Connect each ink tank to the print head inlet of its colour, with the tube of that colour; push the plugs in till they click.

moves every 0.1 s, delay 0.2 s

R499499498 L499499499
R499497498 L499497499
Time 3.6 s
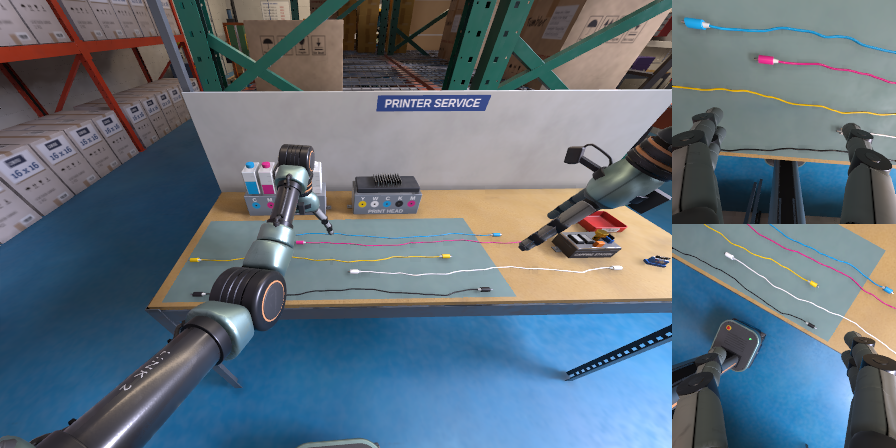C542 R600570328480596519583506555126t500425646i512574647m488574647e638534243 L478616374500600500600500507126t500575645i512426647m488426647e464584300

R499492498e500493500 L499492498e500492501
R499486498e501489501 L499486498e500485500
R499479498e500481501 L499479498e500478500
R499474498e498470499 L499474498e499475501
R499470498e496461497 L499470499e499472502
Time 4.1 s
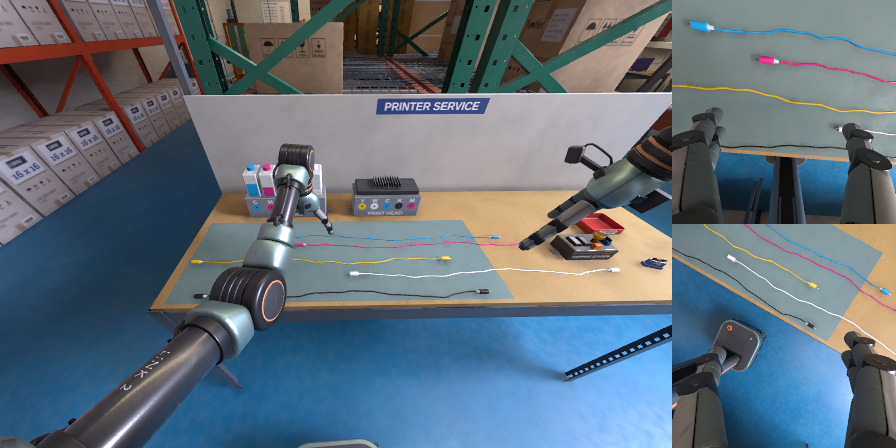C542 R600570328480596519583506555126t500425646i512574647m488574647e638535243 L478616374500600500600500507126t500575645i512426647m488426647e465585300

R499471498e496462497 L499470499e499473502
R499476498e498474499 L498476499e499476501
R499479498e500479501 L499479499e499478501
R500479498e500478500 L499479499e500478501
R500479498e500478501 L500479498e500478500
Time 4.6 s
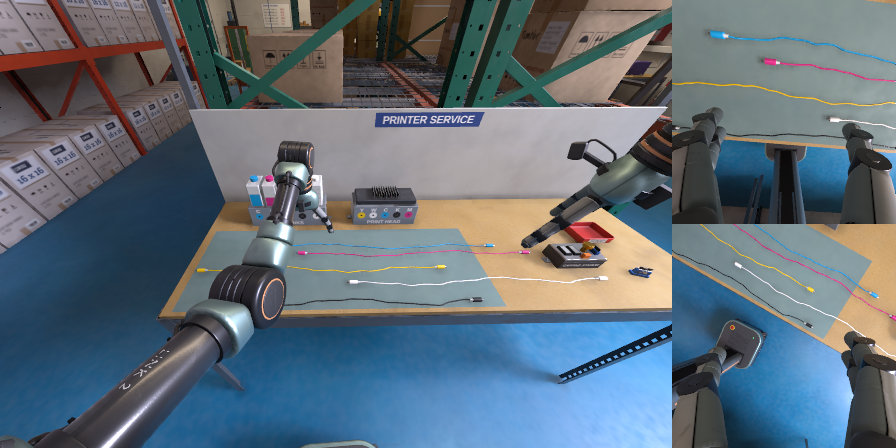C542 R600568328480596519583506555126t500425646i512574647m488574647e637530243 L478615374500600500600500507126t500575645i512426647m488426647e465584301

R499478498e500477501 L499478498e500477500
R498477498e499476500 L499477498e499476501
R498478498e500479501 L498478499e499477501
R499478498e500478501 L498478498e499477501
R499478498e500477501 L499478498e500477501
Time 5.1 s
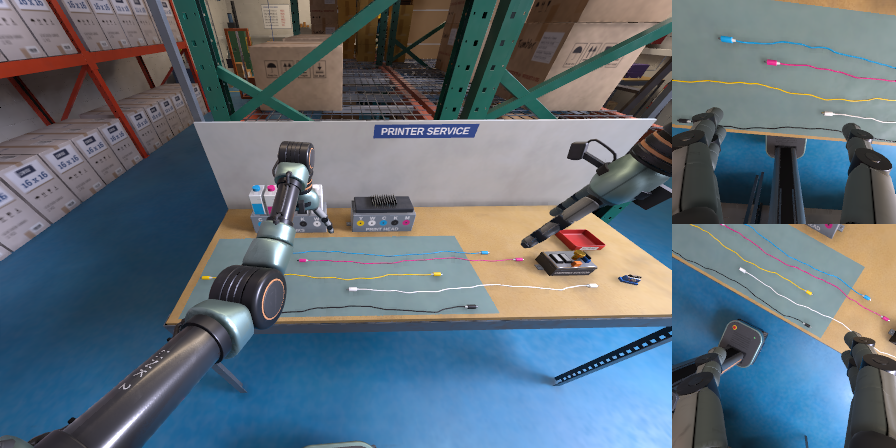C542 R600568327480596519583506555126t500425646i512574647m488574647e637531242 L478615374500600500600500506126t500575645i512426647m488426647e465585300

R500479498e501482502 L499479499e500477500
R499486498e503494504 L499485499e500481500
R499493498e502498503
hold
L499499498
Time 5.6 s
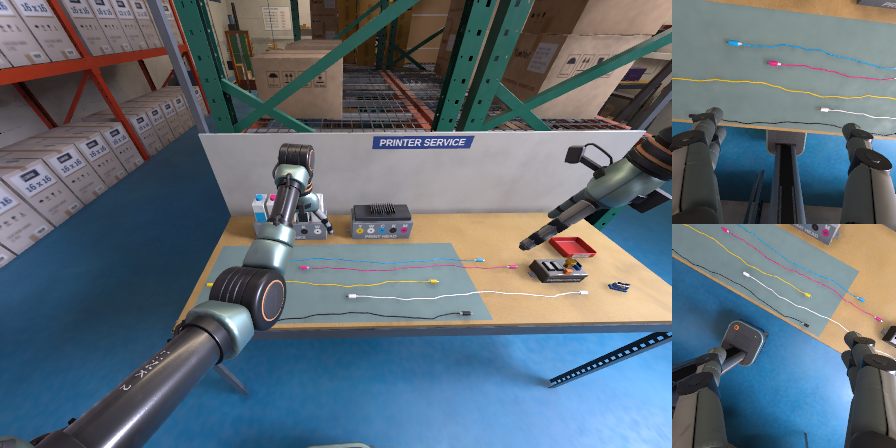C542 R600570328480596519583506555126t500425646i512574647m488574647e638534243 L478616374500600500600500506126t500575645i512426647m488426647e464585300

hold
hold
R499498497
hold
hold
hold
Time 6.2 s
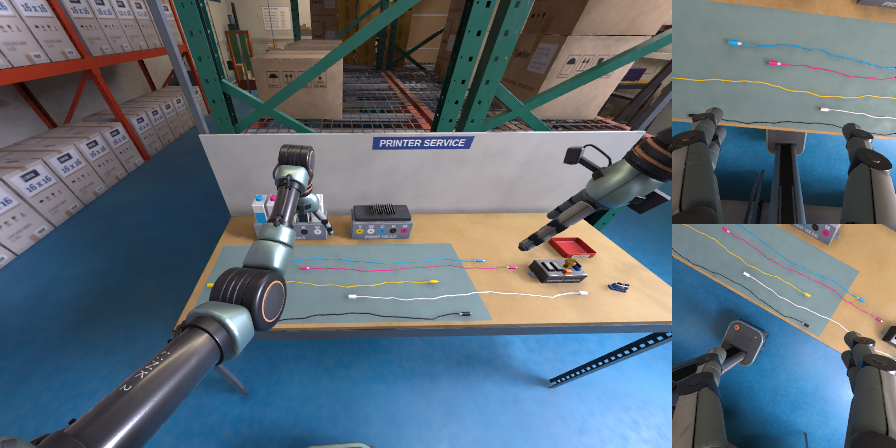C542 R600570328480596519583506555126t500425646i512574647m488574647e638534243 L478617374500600500600500507126t500575645i512426647m488426647e465585300

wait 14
R486503504502502507500t500502500i500498500m500498500 L493505497501504500500t500497500i500503500m500503500
R473507510503503515500t500511500i500489500m500489500 L488512496502508500500t500489500i500511500m500511500
R467509513503504519500t500512500i500488500m500488500 L485516495503510499500t500488500i500512500m500512500
R468508513503505519500t500511499i500489499m500489499e504544515 L485514496503510499500t500489500i500511500m500511500
R468506513503505520500t500508499i500490499m500490499e503538513 L485515495502510500500t500492500i500511500m500511500
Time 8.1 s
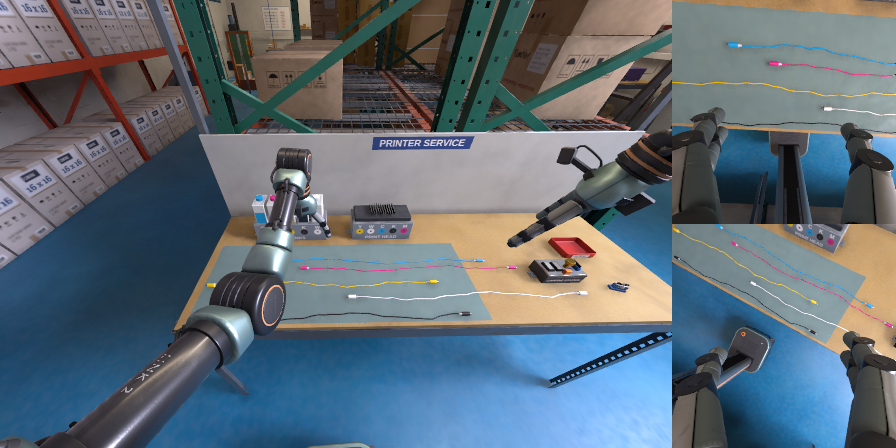C542 R594572330471593522583514554125t500428646i512570647m488570647e638537245 L476619374500600501600500501124t500571646i512430647m488430647e464588299

R469504513502505520500t500506500i500489500m500489500e501516506 L486515495502509501500t500494500i500511500m500511500
R472502512501506519500t500506500i500488500m500488500e500500501 L486515494502509501500t500495500i500511500m500511500
R473500511501506519500t500506500i500487499m500487499e500501502 L485514494502509501500t500494500i500511500m500511500
R475498510501506519500t500507500i500488495m500488495 L484514494502510501500t500493499i500511495m500511495
R477497510500506519500t500508500i500488489m500488489 L485514494502510501500t500492499i500511491m500511491
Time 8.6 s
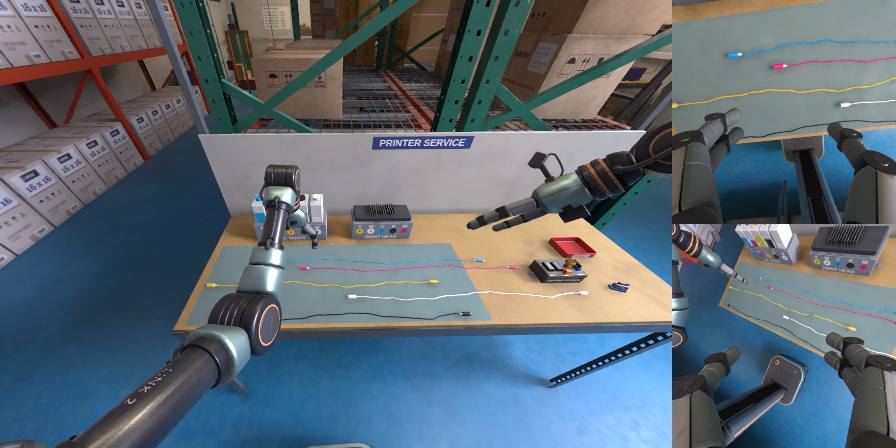C542 R578575338443577529578541547092t500443646i512552647m488552647e639548248 L469627372500600505599501484092t500557646i512448647m488448647e461597294

R478497509500506519500t500508500i500487486m500487486 L486514493502510502500t500492500i500513485m500513485
R479495510499506519500t500509497i500489489m500489489 L486513493502509502500t500491497i500512488m500512488
R480493509499507519500t500509493i500490494m500490494 L485513492502509502500t500491493i500511492m500511492
R481492509498507519500t500510489i500490498m500490498 L485513491502509502500t500491490i500510497m500510497
R484492508497506518500t500512486i500494499m500494499 L485512491502510503500t500488487i500506499m500506499
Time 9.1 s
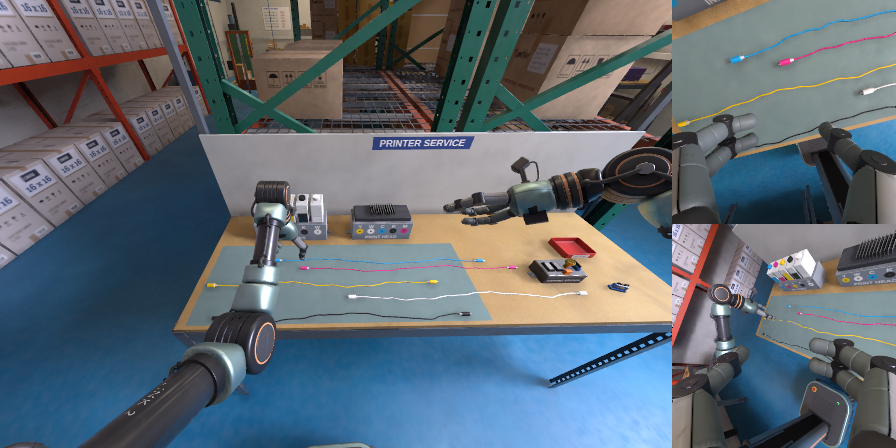C542 R566573344424554535565566539060t500454645i512531633m488531633e639559251 L462635369499600509594504467062t500546645i512467634m488467634e459604289

R486491509497506519500t500511490i500494499m500494499 L485512490501510503500t500489490i500505500m500505500
R489491510497507518500t500508495i500495500m500495500 L486511491501509503500t500491494i500505500m500505500
R489491509497507518500t500506499 L486511490501509503500t500494498
R491490509497507518500t500505500i500498500m500498500 L486511490501509503500t500495500
R494491509496507518500t500507500 L486510490501509503500t500493500i500502500m500502500
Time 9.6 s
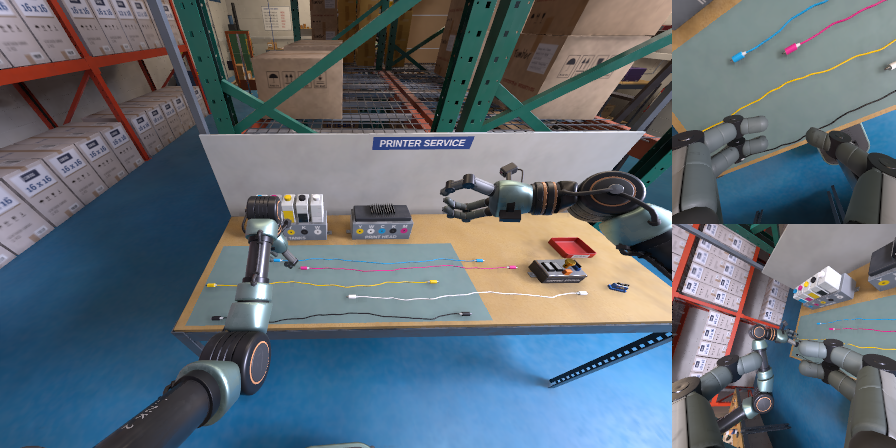C542 R558569351414529543543586528034t500471630i512521631m488521631e636573254 L455642365496599512587509451035t500529630i512477631m488477631e456611283

R496491509495507518500t500505499i500498499m500498499 L487510489502509503500t500496499i500501499m500501499
R496491509495507518500t500503500i500500499m500500499 L487509489502509503500t500492497i500505498m500505498
R498491509496507518500t500502499i500498499m500498499 L486509488501510504500t500500499i500501500m500501500
R501492510495507518500t500505497i500495498m500495498 L486508489500510504500t500496499i500504499m500504499
R503493510495507518500t500501500i500501501m500501501 L487508488500509504500t500501502i500498501m500498501
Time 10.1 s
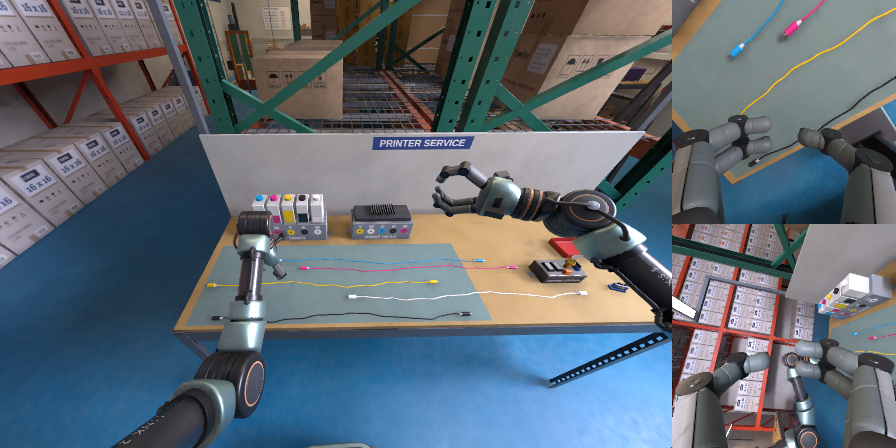C542 R555564357415505552516597517023t500478629i512518630m488518630e633583255 L448648360493599516577515438023t500521629i512481630m488481630e454617276

R503493510495507518500 L488507489501509504500
R505494509494507518500 L487507488501509504500
R507495509494507517500 L487506488500509504500
R508496509494507517500 L488506488500509504500
R509497509494507518500 L488506488500509504500
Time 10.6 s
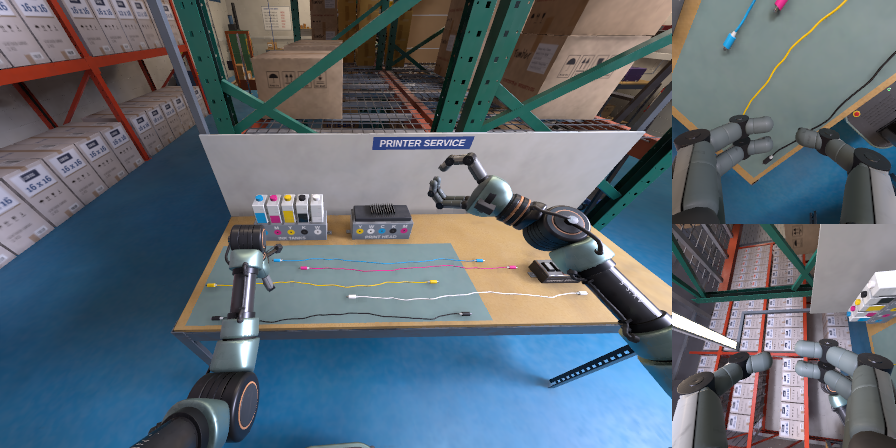C542 R557560363424484563485599507022t500480629i512519631m488519631e628593255 L441652355488598518564521426022t500520630i512481630m488481630e452622270

R510499509494507517500 L488505488500508504500
R512501509494507518500 L488504487500509504500
R513502508494507517500 L489504487500509504500
R514503508494507517500 L489504487500509504500
R515505508493508517500 L490504487500509505500
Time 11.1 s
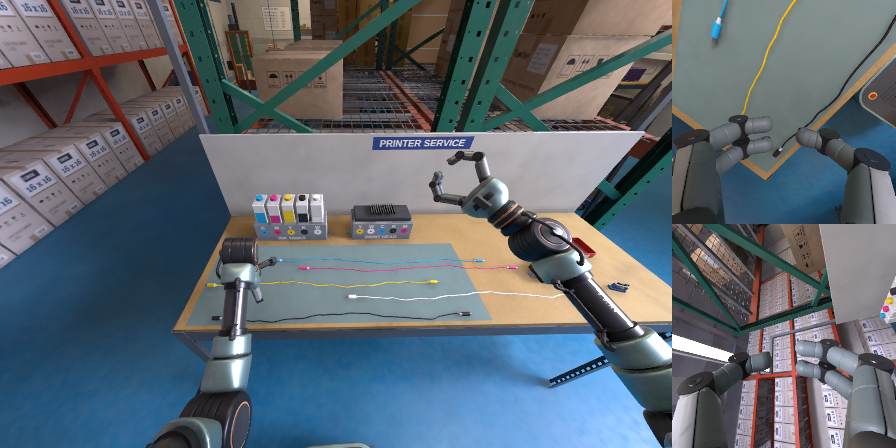C542 R563559370440470574455589500022t500480629i512519631m488519631e623600254 L435655349484597520549525417022t500520630i512481630m488481630e449626263

R517507508493508517500 L490503487500509505500
R517508507493508517500 L490502488500508505500
R518509507493508517500 L489502487499508505500
R518511505493508517500 L490502487499509505500
R518513504493508517500 L490502488499509504500
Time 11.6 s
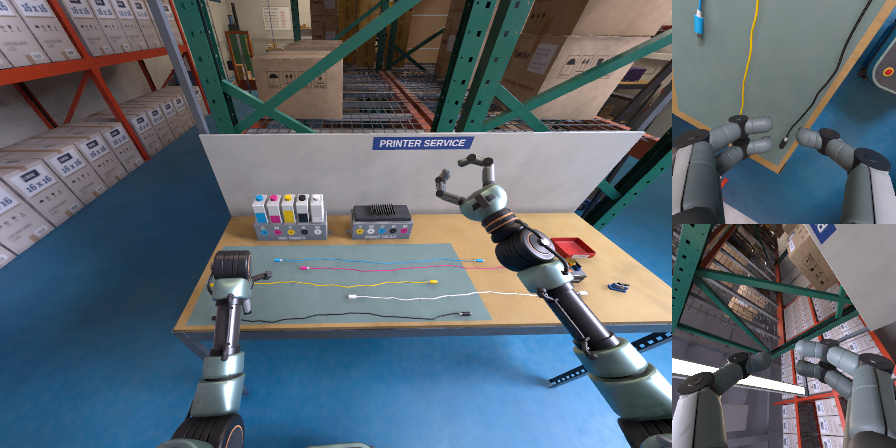C542 R572562375461464585430571498023t500480629i512519631m488519631e618607253 L430657343480595523533529410022t500520630i512481630m488481630e448629255

R519515504493508517500 L491501487499509504500
R519515504493508516500 L491501487499508505500
R520518502492509516500 L491501487499508505500
R520520501492509516500 L491500488499508505500
R519521500493509516500 L492499488499509505500
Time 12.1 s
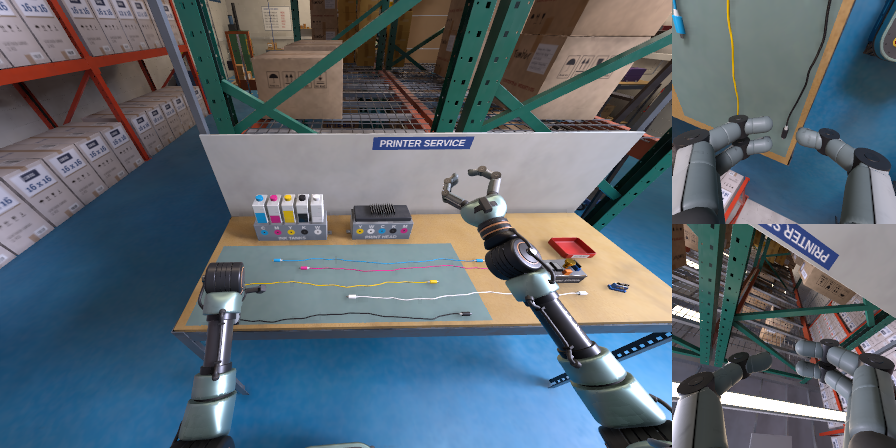C542 R582570379485468593412547502023t500480629i512519631m488519631e614612251 L426658337476594525516529406022t500520630i512481630m488481630e446631248

R519522500492509516500 L492499487499509505500
R519524498492510515500 L492499487499509505500
R518525496492510515500 L492499487499508505500
R518527495492511515500 L492499488499508505500
R517527494492511515500 L493499488498508505500
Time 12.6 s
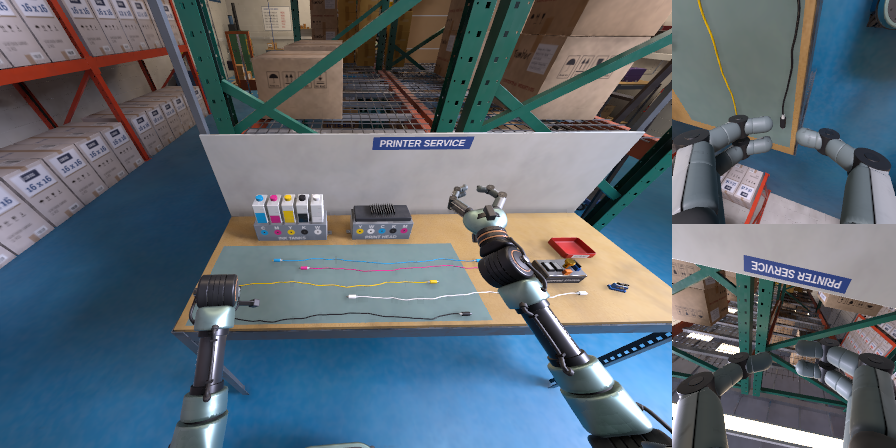C542 R593582380508480598403521512023t500480629i512519631m488519631e610615249 L422658331471592527498528404022t500520630i512481630m488481630e444633241

R517528492491511514500 L494498488498508505500
R516529490491511514500 L493497488499508505500
R516530489491511514500 L493497488499509505500
R515530488491511513500 L494497488498509505500
R514531486490512513500 L494497488498508505500
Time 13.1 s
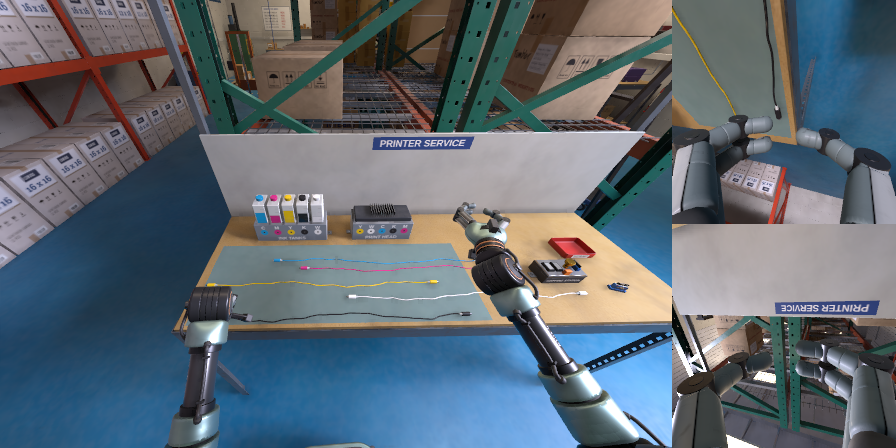C542 R603598377530500595405498530023t500480629i512519631m488519631e606618247 L418658325467590530482525405022t500520630i512481630m488481630e442634234

R513531483490512513500 L494496488498508505500
R512531481490513512500 L494497488498508505500
R511530479490513511500 L495496489498508505500
R511531478489513511500 L495496489498508506500
R511530477489513511500 L495495489498508506500
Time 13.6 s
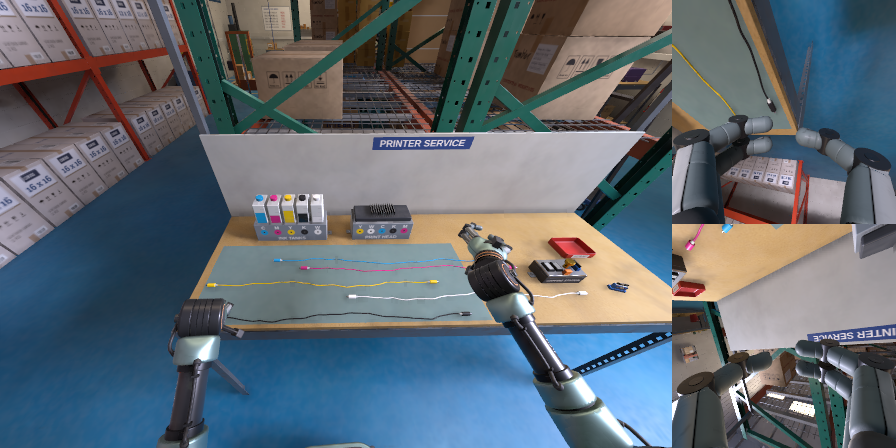C542 R611615369546525585415484551023t500480629i512519631m488519631e604620245 L415656320464588532465519408022t500520630i512481630m488481630e440634227

R508528474488513509500 L496496488498508505500
R505526470487513508500 L496495488498508505500
R503524467487513507500 L496495488498508505500
R504523467487513507500 L496494489498508505500
R504523468487513507500 L496494490498508505500
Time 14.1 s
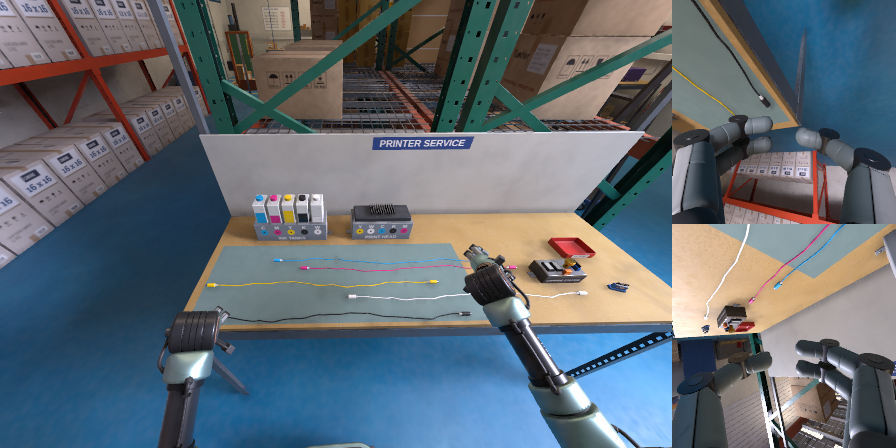C542 R616631356557550565433483572023t500480629i512519631m488519631e602621244 L413654314460585534450511414022t500520630i512481630m488481630e439633220

R504523467486514507500 L497494490497508506500
R504523468486513507500 L498494490498508505500
R504521470487512507500 L498495490498508505500
R503513480492508504500 L498496493
hold
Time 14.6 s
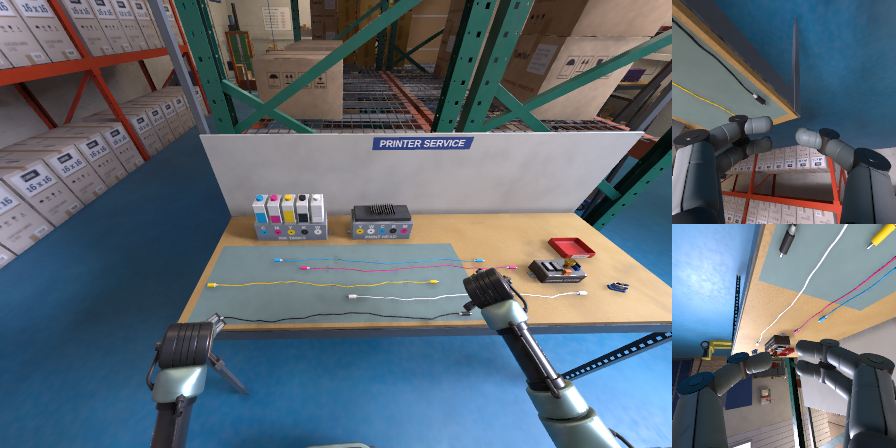C542 R618645339562570537453495588023t500480629i512519631m488519631e602622243 L412651310458583537438503422022t500520630i512481630m488481630e438632214

R499500498 L500499499500500500500
hold
hold
hold
hold
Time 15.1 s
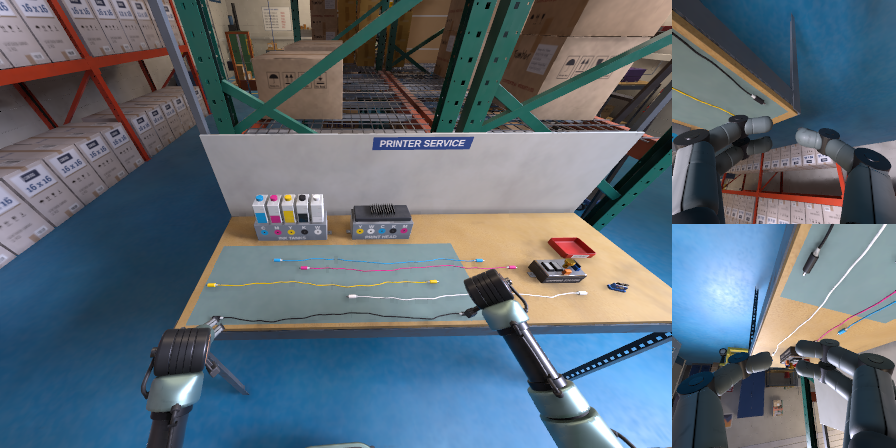C542 R619649334561574527460500591023t500480629i512519631m488519631e602622243 L411650308457582537434500425022t500520630i512481630m488481630e438632212

L499499498
R499498498 L499499498
L499499498
hold
hold
hold
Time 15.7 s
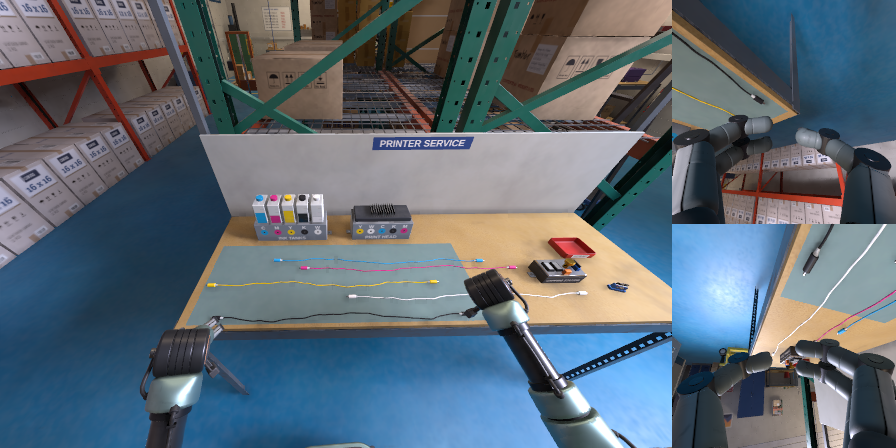C542 R619648334561574527459500591023t500480629i512519631m488519631e602622242 L411650308457582538434500425022t500520630i512481630m488481630e438631212

B501498500
B503491499
B506480498
R503500500500500501500 B510469498
B513459497
B515451496
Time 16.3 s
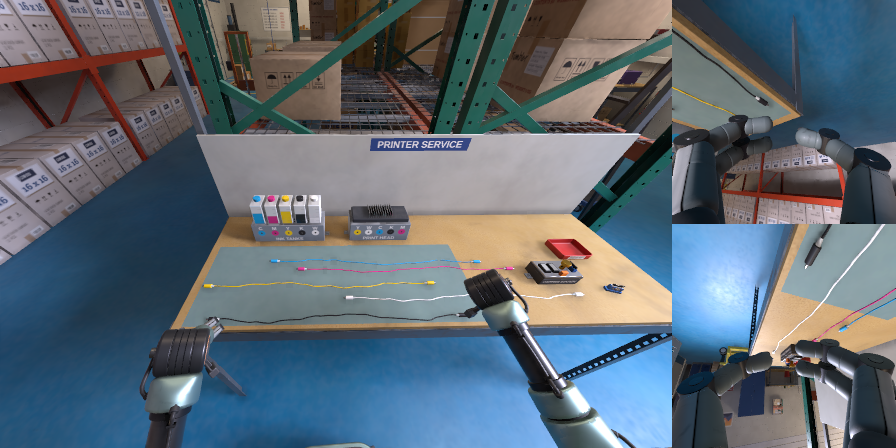C542 R620647334562574527459500591023t500480629i512519631m488519631e603622243 L412651308457582538434501425022t500520630i512481630m488481630e438632212

B517444496
B519439496
R499499499 B521435495
B521434495
B521433495
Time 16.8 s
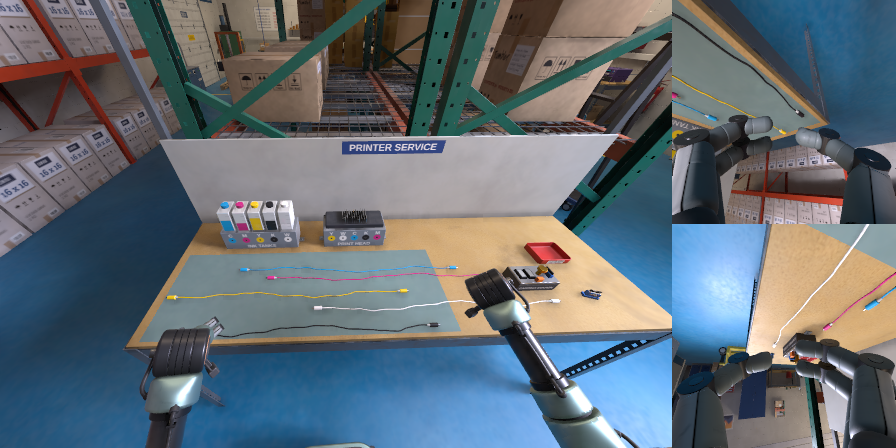C542 R619648334561574527459500591023t500480629i512519631m488519631e600621242 L411650308457582538434500425022t500520630i512481630m488481630e435631211

B520435495
B519438495
B518443495
B515451496
B513459497
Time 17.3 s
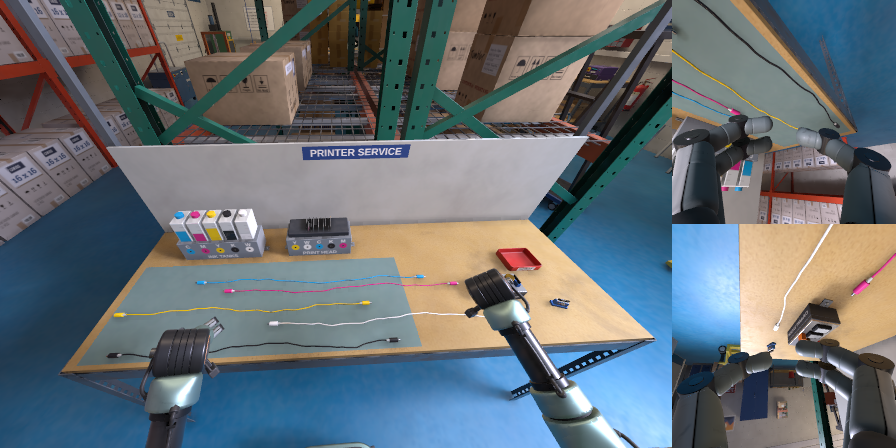C542 R619649334561575527459500591023t500480629i512519631m488519631e599621241 L411650308457582537434500425022t500520630i512481630m488481630e434631210

B510468498
B507478498
B504488499
hold
hold
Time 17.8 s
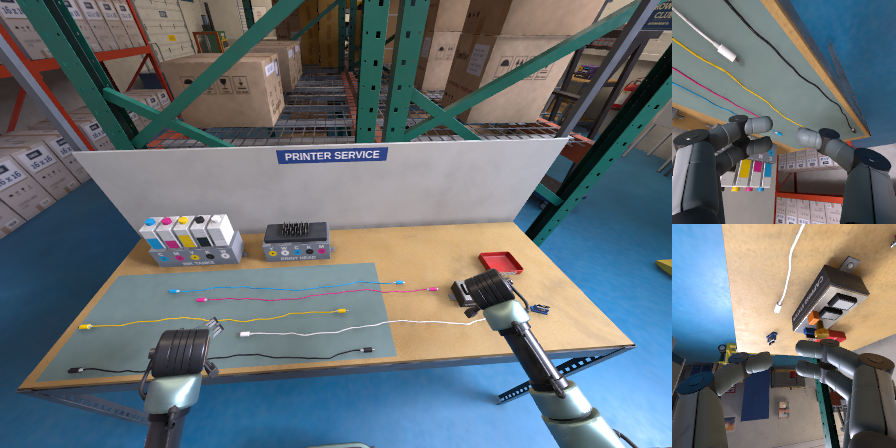C542 R618648333561575527459500591023t500480629i512519631m488519631e601621242 L410650307457582537434500425022t500520630i512481630m488481630e435631211

hold
hold
hold
hold
hold
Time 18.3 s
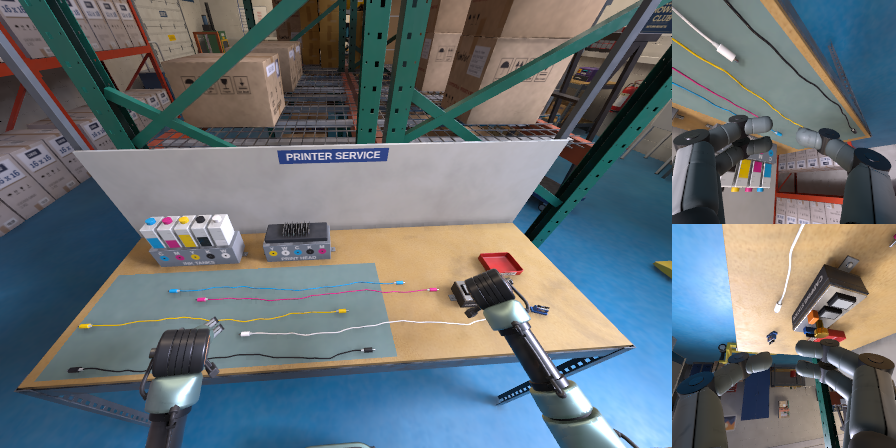C542 R619648334561574527459500591023t500480629i512519631m488519631e603621243 L411650308457582538434500425022t500520630i512481630m488481630e438631212

hold
hold
hold
R500500499 L500500499
R500505499e500506500 L500505499e500506500
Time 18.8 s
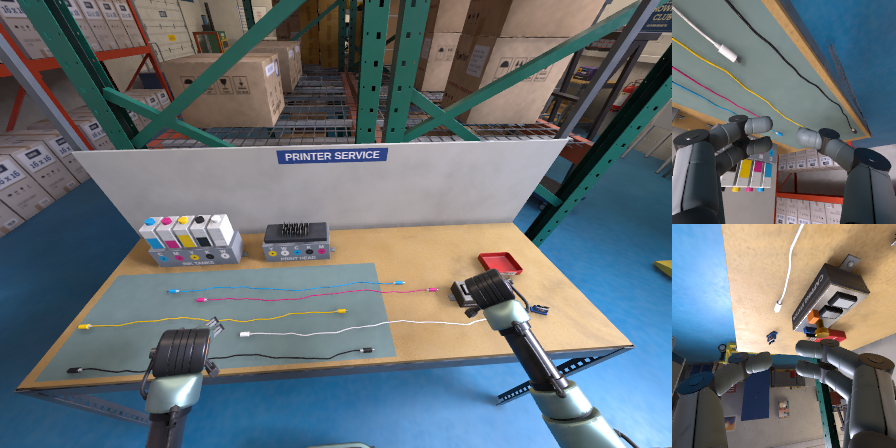C542 R619648334561574527459500591023t500480629i512519631m488519631e603621243 L411650308457582538434500425022t500520630i512481630m488481630e438631212

R500512499e500513500 L500512499e500513500
R499515499e500517500 L499516499e499518501
R499513499e500515501 L499513499e500515501
L499506499e500508501
hold
